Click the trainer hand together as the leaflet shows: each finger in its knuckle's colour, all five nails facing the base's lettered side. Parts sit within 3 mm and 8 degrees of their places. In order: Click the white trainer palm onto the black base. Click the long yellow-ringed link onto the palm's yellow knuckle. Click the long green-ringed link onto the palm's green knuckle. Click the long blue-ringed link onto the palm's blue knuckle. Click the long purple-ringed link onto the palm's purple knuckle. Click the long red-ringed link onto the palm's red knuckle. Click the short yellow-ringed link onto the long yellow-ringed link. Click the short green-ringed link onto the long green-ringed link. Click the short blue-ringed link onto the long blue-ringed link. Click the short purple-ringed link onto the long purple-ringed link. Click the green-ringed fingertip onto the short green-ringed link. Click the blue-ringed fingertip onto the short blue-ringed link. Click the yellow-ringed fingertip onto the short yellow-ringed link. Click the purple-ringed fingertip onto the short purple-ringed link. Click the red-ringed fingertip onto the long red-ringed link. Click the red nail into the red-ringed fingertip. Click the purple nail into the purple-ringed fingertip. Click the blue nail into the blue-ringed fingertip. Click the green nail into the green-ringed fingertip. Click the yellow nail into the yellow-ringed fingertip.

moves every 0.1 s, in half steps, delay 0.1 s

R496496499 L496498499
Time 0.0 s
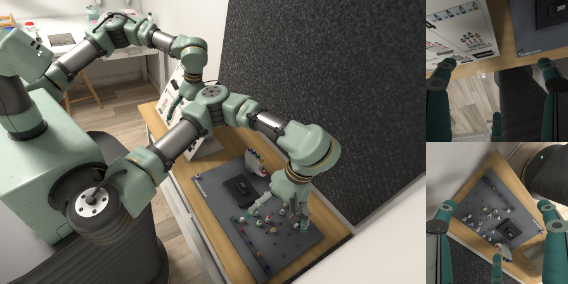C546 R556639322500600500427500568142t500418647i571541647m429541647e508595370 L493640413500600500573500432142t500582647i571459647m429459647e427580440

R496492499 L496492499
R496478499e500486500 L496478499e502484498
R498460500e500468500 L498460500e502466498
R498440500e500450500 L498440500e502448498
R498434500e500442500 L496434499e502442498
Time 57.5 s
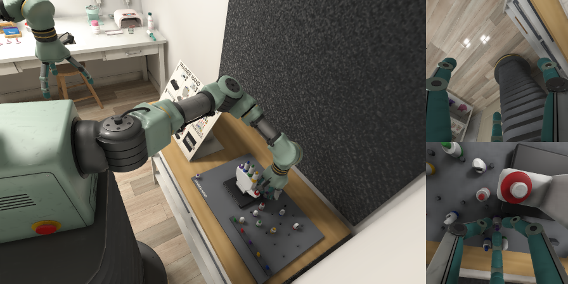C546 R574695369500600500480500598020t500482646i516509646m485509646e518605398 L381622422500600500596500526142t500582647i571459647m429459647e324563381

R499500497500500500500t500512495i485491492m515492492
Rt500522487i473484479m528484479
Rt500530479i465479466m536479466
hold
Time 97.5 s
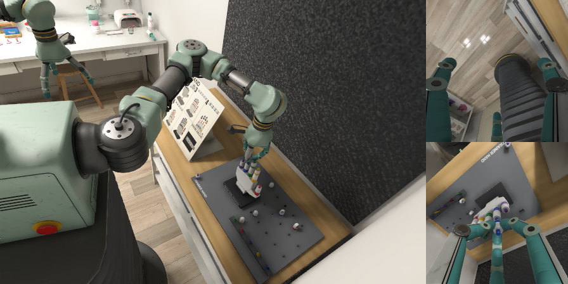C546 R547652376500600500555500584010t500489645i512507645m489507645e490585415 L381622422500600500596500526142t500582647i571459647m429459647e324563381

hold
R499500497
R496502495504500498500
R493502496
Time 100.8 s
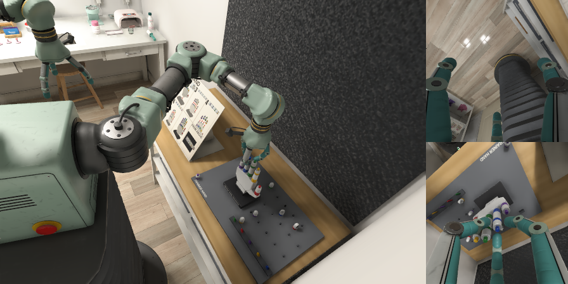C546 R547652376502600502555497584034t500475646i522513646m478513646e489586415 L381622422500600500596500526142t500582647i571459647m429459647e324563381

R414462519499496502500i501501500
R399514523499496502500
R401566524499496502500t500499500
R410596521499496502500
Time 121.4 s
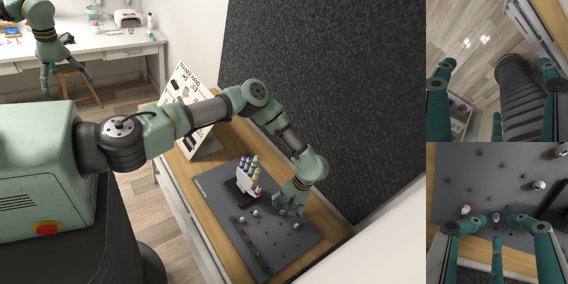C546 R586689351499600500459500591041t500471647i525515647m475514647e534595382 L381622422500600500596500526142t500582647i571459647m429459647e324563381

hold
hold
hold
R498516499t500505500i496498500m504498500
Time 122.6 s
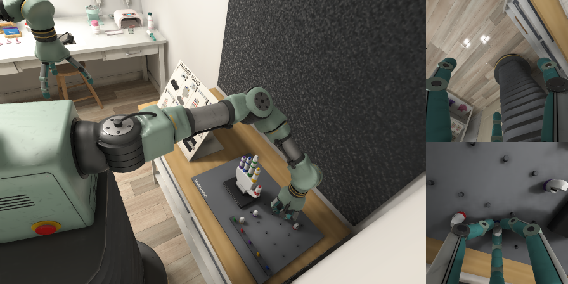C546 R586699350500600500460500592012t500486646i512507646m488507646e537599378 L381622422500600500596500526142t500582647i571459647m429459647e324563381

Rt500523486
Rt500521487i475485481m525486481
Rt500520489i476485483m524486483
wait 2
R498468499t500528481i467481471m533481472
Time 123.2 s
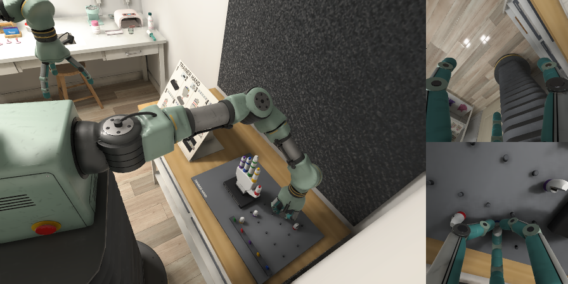C546 R586699350500600500460500592010t500487646i512507645m489506645e537599378 L381622422500600500596500526142t500582647i571459647m429459647e324563381

R493438500500504500500t500531478i464479466m536480467
R480402509500514500500t500531477i464479465m536480466
R466384519502522501500
R457374527502528501500
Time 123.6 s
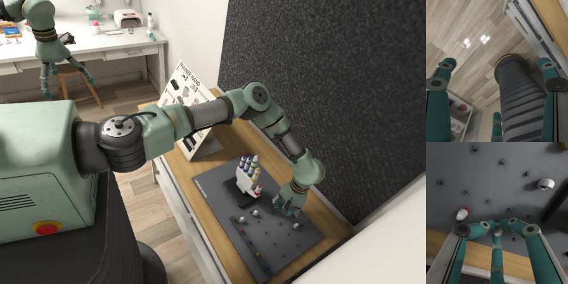C546 R585692351500600500462500593009t500488645i511507645m489507645e534596382 L381622422500600500596500526142t500582647i571459647m429459647e324563381

R453370529500530500500t500530478m536479466
R450370530500532500500
R450370530500532500500
R450372530501532503500
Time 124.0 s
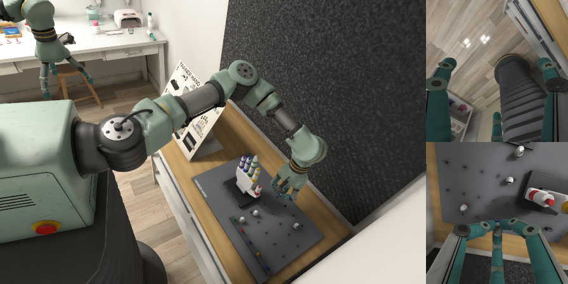C546 R578671356501600500478500598009t500488645i511507645m489507645e524587393 L381622422500600500596500526142t500582647i571459647m429459647e324563381

R449372527501532503500
R449372527501532503500
R448372529500532500500
R449372531500530500500
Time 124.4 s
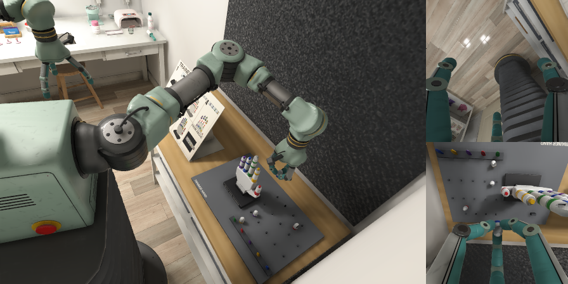C546 R570650361500600500497500600009t500488645i511507645m489507645e514576400 L381622422500600500596500526142t500582647i571459647m429459647e324563381

R445376534500530500500
R436386540501530503500
R426408545501532503500
R421464549502532501500
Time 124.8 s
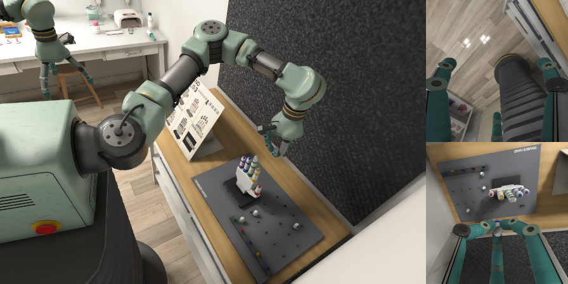C546 R561629367501600500515500599009t500488645i511507645m489507645e502566405 L381622422500600500596500526142t500582647i571459647m429459647e324563381

R423526546500532500500
R443584533499528502500
R468612520499526502500e478602534
R488610504
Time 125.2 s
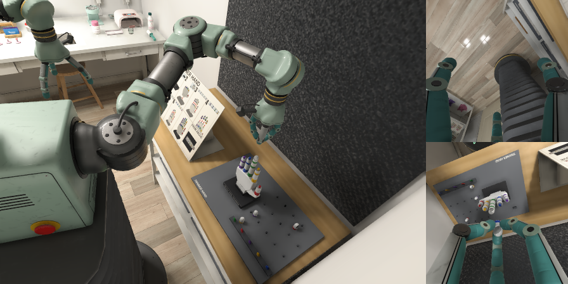C546 R548629376501600500532500595009t500488645i511507645m489507645e489571412 L381622422500600500596500526142t500582647i571459647m429459647e324563381

R497592498
R499556494
hold
hold
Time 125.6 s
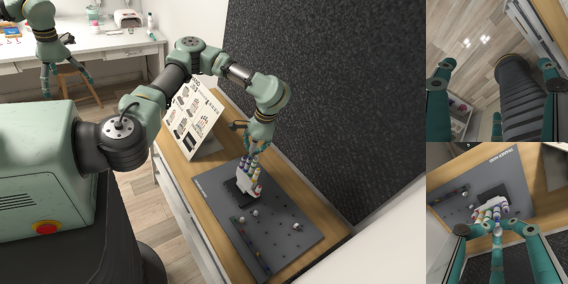C546 R547646377500600499539501592009t500488645i511507645m489507645e489584415 L382622422500600500596500526142t500582647i571459647m429459647e324563381

hold
hold
hold
R498498496502502501500
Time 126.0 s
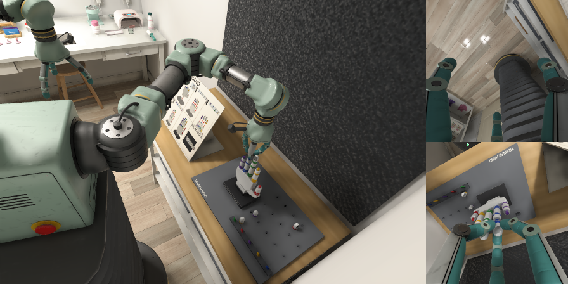C546 R547647377500600500539500592009t500488645i511507645m489507645e490585415 L381622422500600500596500526142t500582647i571459647m429459647e324563381

R496500495503502502500
R494502494504502505500
hold
R499500497
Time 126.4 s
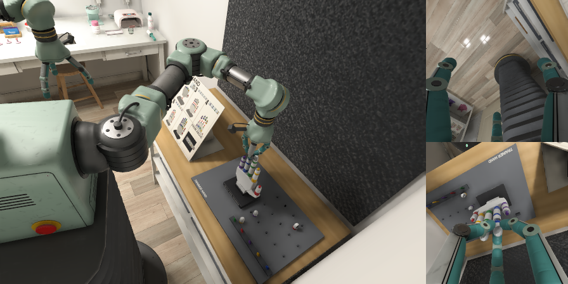C546 R547647376499600501540500592009t500488645i511507645m489507645e490584415 L381622422500600500596500526142t500582647i571459647m429459647e324563381

R503502499
R503504499
R501508498
R499510497
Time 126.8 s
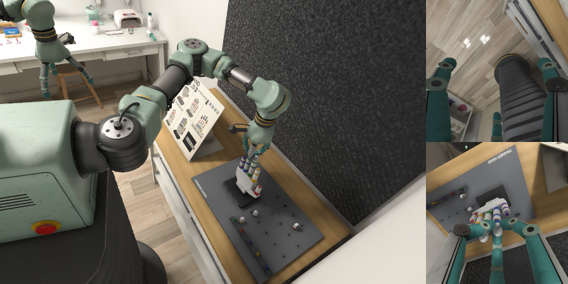C546 R547648376497600501540500592009t500488645i511507645m489507645e491585414 L381622422500600500596500526142t500582647i571459647m429459647e324563381

R498514496
R498514496
R498518496
R498520499
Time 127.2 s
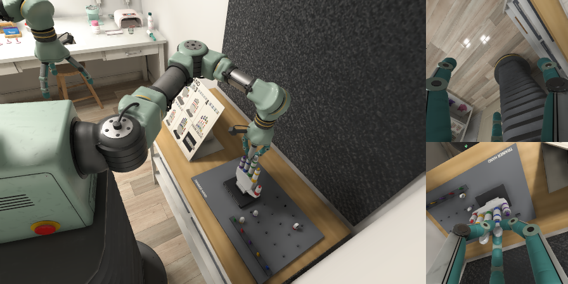C546 R547649376498600501540500592009t500489645i511507645m489507645e492586414 L381622422500600500596500526142t500582647i571459647m429459647e324563381

R498522499
R498520499
R497524498
R499498497
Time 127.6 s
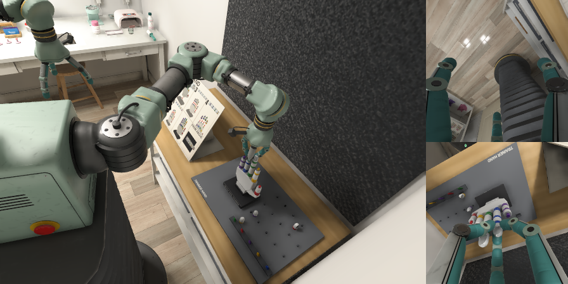C546 R547651376498600501540499592009t500489645i511507645m489507644e492587415 L381622422500600500596500526142t500582647i571459647m429459647e324563381

hold
hold
R498498499500500500500
hold
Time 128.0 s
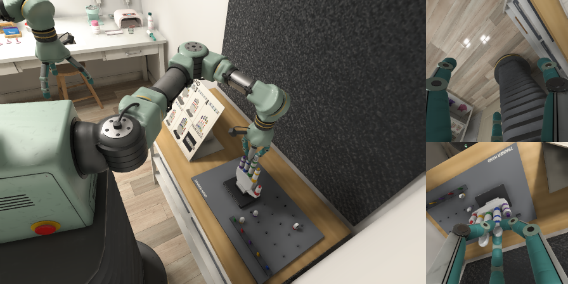C546 R548650376498600501540500592009t500488645i511507645m489507644e492587414 L381622422500600500596500526142t500582647i571459647m429459647e324563381

hold
R497498498t500516491i479488486m521488486
Rt500501500i499500500m501500500
R497496498t500499500i501501500m499501500
Rt500498500i502501500m498501500
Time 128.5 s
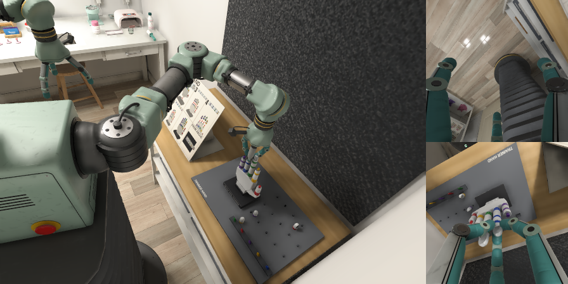C546 R547650376498600501540500592011t500487645i512507645m489507645e491587415 L381622422500600500596500526142t500582647i571459647m429459647e324563381

R498496496t500497499i502501499m498501499
R499494497t500494500i504502500m496502500
Rt500493501i505503501m494503501
hold
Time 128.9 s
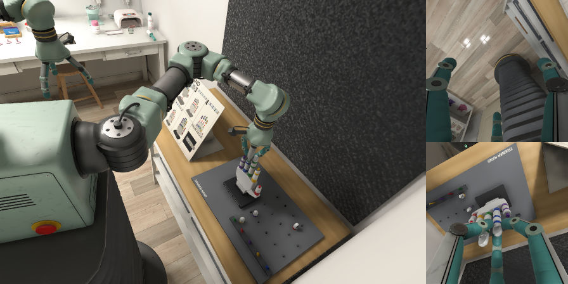C546 R547650376498600501540500592017t500483645i515509645m486508645e491586415 L381622422500600500596500526142t500582647i571459647m429459647e324563381

hold
hold
hold
R498468496t500493500i507503500m494504500
R497438493
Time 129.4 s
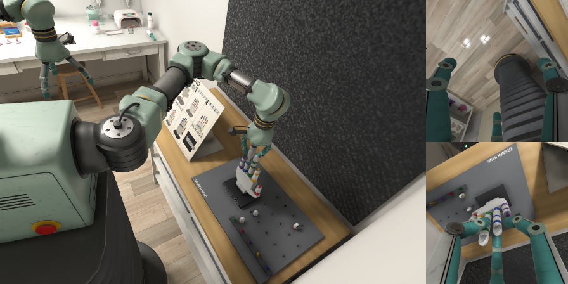C546 R547650376498600501540500592028t500478646i519511646m481511646e491586415 L381622422500600500596500526142t500582647i571459647m429459647e324563381

R497412472500504500500
R497414446500508500500
R495464419500512500500
R497524405498514499500
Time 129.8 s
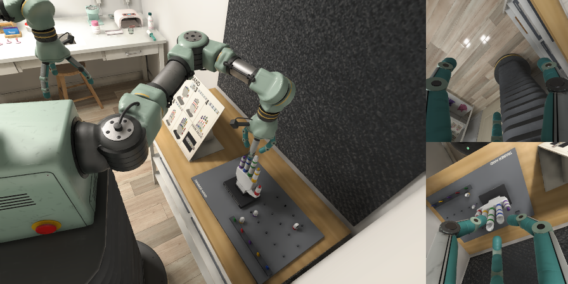C546 R547639373498600501541500591041t500471646i525514646m475514646e492577413 L381622422500600500596500526142t500582647i571459647m429459647e324563381

R496578407498514499500
R498602415498514499500
R497612424499514497500
R495616426499514497500e552582479
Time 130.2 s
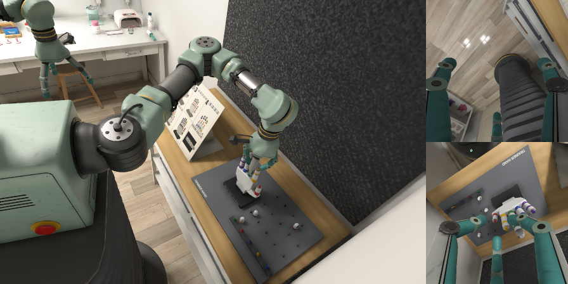C546 R547647358498600501549500587042t500471646i525514646m475515646e502582409 L381622422500600500596500526142t500582647i571459647m429459647e324563381

R495618430499514497500e551582473 Le503504502
R494620435498514499500e546582470 Le503502502
R497624446498514499500
R499624457498514499500
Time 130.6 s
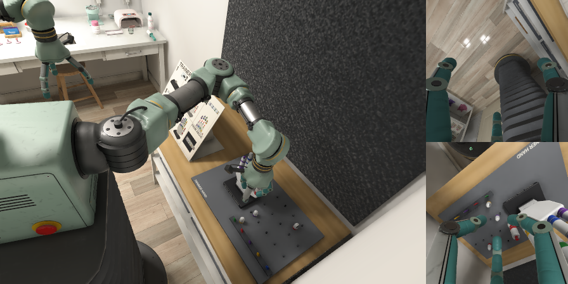C546 R546667347499600501556499583042t500471646i525514646m475515646e512595404 L381622422500600500596500526142t500582647i571459647m429459647e324563381

R498612473498512499500
R496590483498510499500
R495554492
R498524496
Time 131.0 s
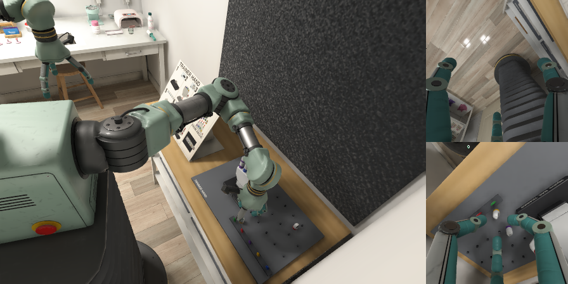C546 R546687341500600500561500579042t500471646i525514646m475515646e516609400 L381622422500600500596500526142t500582647i571459647m429459647e324563381

hold
R499498497
hold
hold
R499516497t500508500i493497500m506496500
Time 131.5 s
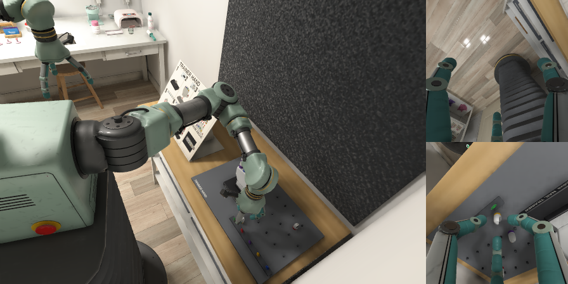C546 R546691341500600500562500578042t500471646i525514646m475515646e516611400 L381622422500600500596500526142t500582647i571459647m429459647e324563381

R498534499t500512500i490495500m509495500
R498548499t500512500i490495500m509495500
R498546499t500505500i491495500m510494500
R499532497t500505500i496497500m504498500
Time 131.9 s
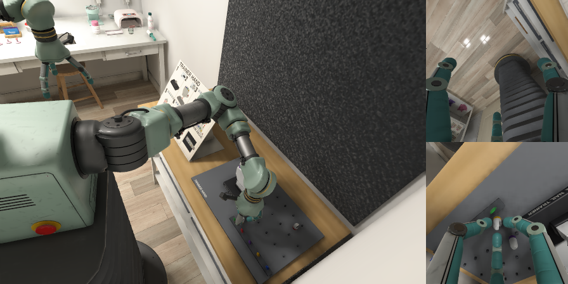C546 R546696341500600500562500578022t500483647i517510647m483510646e515614399 L381622422500600500596500526142t500582647i571459647m429459647e324563381

R499514497501500498500i496498500m504498500
R499502497t500504499i495497498m504498498
Rt500513493i482489488m517490489
Rt500522486i471483477m528483478
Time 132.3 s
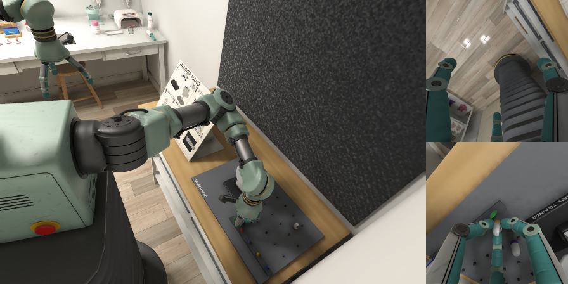C546 R546699341500600500562500578013t500486646i513508647m487508646e515617398 L381622422500600500596500526142t500582647i571459647m429459647e324563381

Rt500522485m528484478
Rt500522486i472484478m528484478
Rt500524485i470483475m530482476
Rt500525484i468481472m532481473
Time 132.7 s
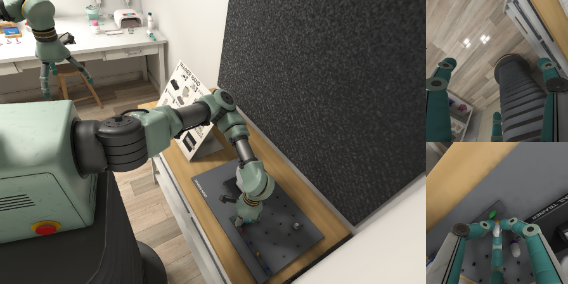C546 R546699341500600500562500578010t500488644i511507645m488507645e515617398 L381622422500600500596500526142t500582647i571459647m429459647e324563381

Rt500525483i468481471m532481472
Ri468481472
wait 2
R501474498
R509450494
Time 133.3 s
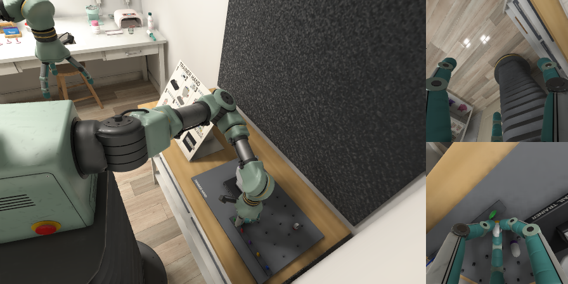C546 R546699341500600500562500578009t500488644i511506645m489507645e515617398 L381622422500600500596500526142t500582647i571459647m429459647e324563381

R539442480
R572452466
R602470452
R615482448
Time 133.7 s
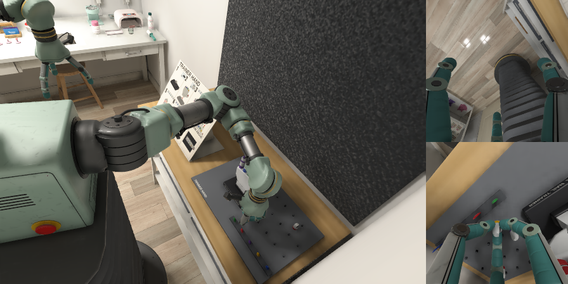C546 R551692339500600500562500578009t500488644i511506645m489507645e519612396 L381622423500600500596500526142t500582647i571459647m429459647e324563381

R611504450
R597524456
R566544468
R532552483
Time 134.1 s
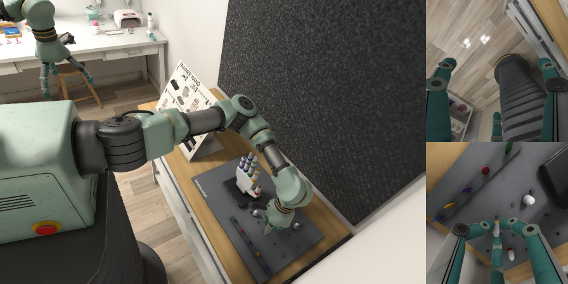C546 R570692331500600500562500578009t500488644i511506645m489507645e531612384 L381622422500600500596500526142t500582647i571459647m429459647e324563381

R509540494
hold
hold
hold
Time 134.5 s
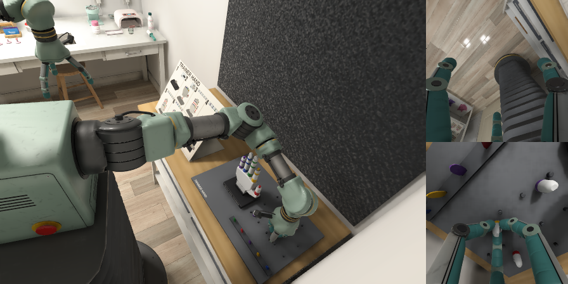C546 R575699329500600500562500578009t500488644i511506645m489507645e534614379 L381622422500600500596500526142t500582647i571459647m429459647e324563381

hold
Ri467483472m531480472
hold
Rt500513493i482490489m518489489
Rt500501500i500499500m501500500
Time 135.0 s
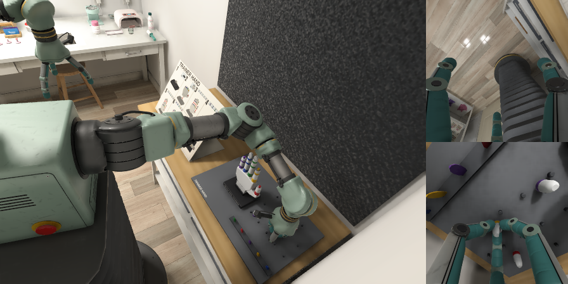C546 R575699329500600500562500578009t500488644i511507645m488507645e534614379 L381622422500600500596500526142t500582647i571459647m429459647e324563381

R498496499t500499500i502500500m499501500
R498496499t500497500i502501500m498501500
R498496499t500497499i503501499m498501499
R499494497t500491500i508504500m493504500
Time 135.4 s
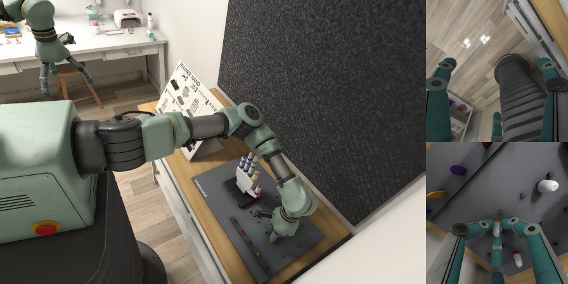C546 R574699329500600500562500578015t500486645i513508646m486509645e534614379 L381622422500600500596500526142t500582647i571459647m429459647e324563381

R499488497500510500500t500487501i511506501m489506501
R499476497500524500500
R499470497500544500500
R499472497500562500500t500498501
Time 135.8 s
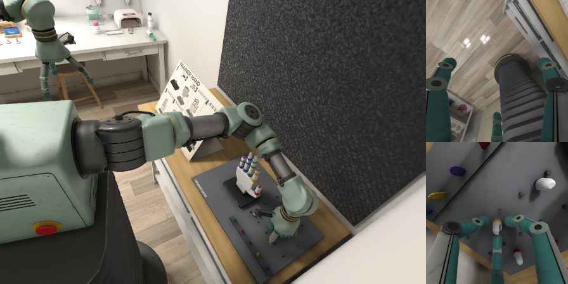C546 R575698329500600500566500575036t500474646i522513646m478513646e533614379 L381622422500600500596500526142t500582647i571459647m429459647e324563381

R498476499500576500500i501501500
R499476497500582500500
R498476496500584500500
R498476496500582500500t500499500
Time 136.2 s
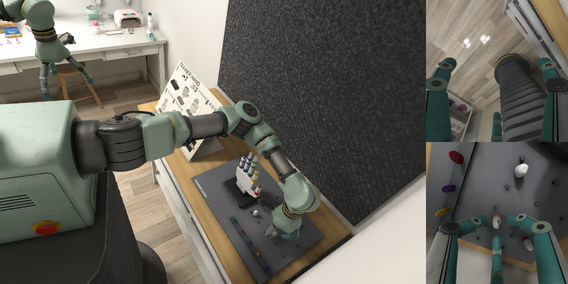C546 R575694329500600500590500544041t500472647i525514646m475515646e532614381 L381622422500600500596500526142t500582647i571459647m429459647e324563381

R498482499501568498500
R498488499501542498500
hold
hold
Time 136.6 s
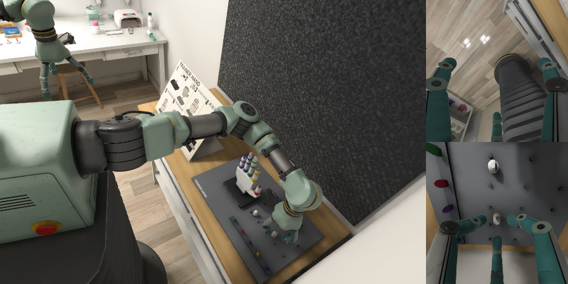C546 R575691329501600500600499504042t500471647i525514646m475515646e532615382 L381622422500600500596500526142t500582647i571459647m429459647e324563381

hold
R499514497502504501500t500504500i497498500m503498500
R498532499502506501500t500512500i490494500m510494500
R498544499t500512500i490494500
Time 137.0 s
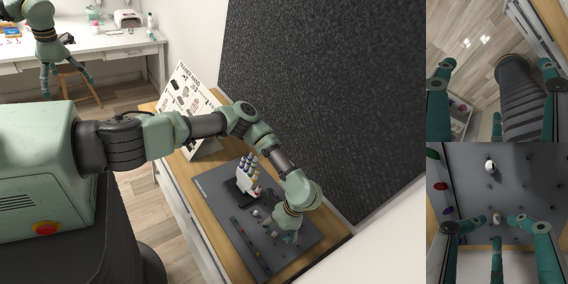C546 R574691329501600500600499502041t500471647i524514646m476514646e532615381 L381622422500600500596500526142t500582647i571459647m429459647e324563381

R498544499t500512500i489494500m510494500
R499530497t500505498i494497497m506496497
Rt500515492i481489489m519489489
Rt500504498i495497498m504497498
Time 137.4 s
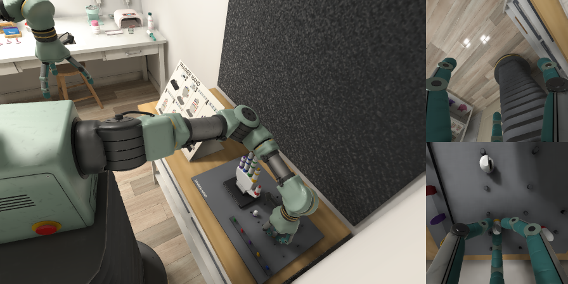C546 R574699329500600500600500500015t500485647i513508646m486508646e532618380 L381622422500600500596500526142t500582647i571459647m429459647e324563381

Rt500513494i484491491m515491492
Rt500524487i472484479m528484480
Rt500531478i464479466m536479467
Rt500529480i465480468m535480469
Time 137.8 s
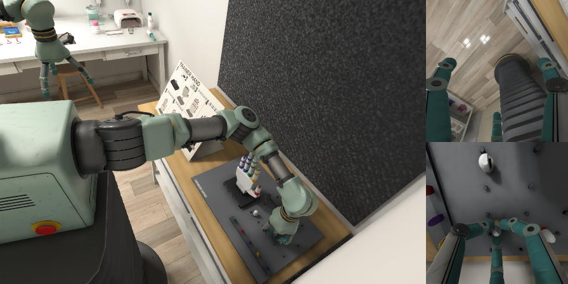C546 R574699329500600500600500500010t500487645i511506645m488507645e532618380 L381622422500600500596500526142t500582647i571459647m429459647e324563381

Rt500527482i467481472m533481472
Rt500525484i469483474m531482474
Rt500524484i470483475m530482475
Rt500524485i470484476m529483476
Rt500523485i471484477m529483477
hold
Rt500523486
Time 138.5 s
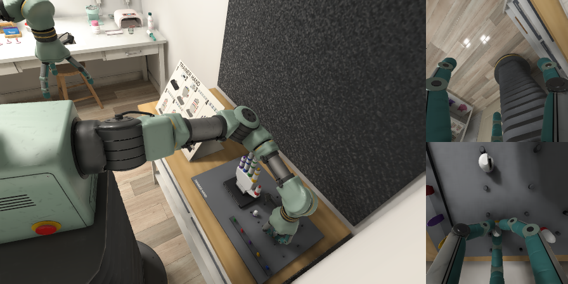C546 R575699329500600500600500500010t500488645i511506645m488507645e532618380 L381622422500600500596500526142t500582647i571459647m429459647e324563381

R498484499500498500500t500528481i466481469m534480469
R498462499500496500500t500529479i464480467m536479467
R495442504500482500500t500530479i464480466m536479466
R491432511500458500500
R485430519500438500500
